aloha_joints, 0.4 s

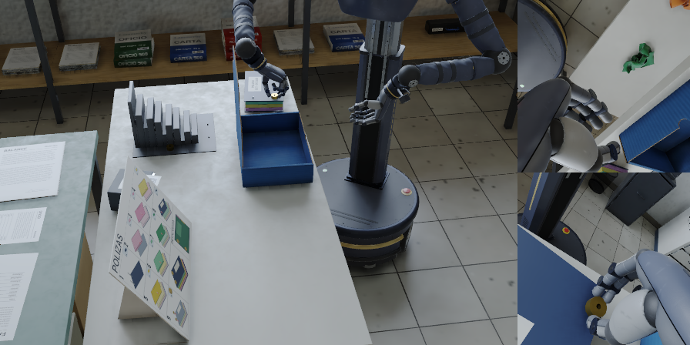R joints 0 58 -26 107 88 -81 -97, 300 -286 871, 1 0 -100, -47 88 -1, 22, tips 15 26 125, 23 63 126, 6 63 126, -10 40 66, -21 39 60. L joints 8 42 -47 118 49 -52 157, 389 42 916, 33 -92 -21, 7 -20 98, 24, tips 15 -28 124, 21 -66 125, 4 -66 125, -12 -67 122, -28 -69 109. Torso joints 822. Base. Camera 2092 494 2046, -71 -34 -62, -42 91 -2
[0.145, 0.732, -0.814, 2.066, 0.847, -0.911, 2.743, 0.25, 0.015, -0.028, 0.124, 0.021, -0.066, 0.125, 0.004, -0.066, 0.125, -0.012, -0.067, 0.122, -0.028, -0.069, 0.109, 0.000, 1.011, -0.447, 1.868, 1.542, -1.406, -1.686, 0.23, 0.015, 0.026, 0.125, 0.023, 0.063, 0.126, 0.006, 0.063, 0.126, -0.010, 0.040, 0.066, -0.021, 0.039, 0.060, 0.822, 0.000, 0.000, 0.000]

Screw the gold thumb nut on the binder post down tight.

[0.143, 0.733, -0.814, 2.070, 0.845, -0.911, 2.746, 0.25, 0.015, -0.027, 0.124, 0.021, -0.066, 0.125, 0.004, -0.066, 0.125, -0.012, -0.067, 0.122, -0.028, -0.069, 0.109, -0.095, 1.036, -0.374, 1.899, 1.556, -1.293, -1.571, 0.05, 0.016, 0.036, 0.122, 0.023, 0.058, 0.124, 0.006, 0.057, 0.123, -0.010, 0.040, 0.064, -0.021, 0.039, 0.057, 0.821, 0.000, 0.000, 0.000]
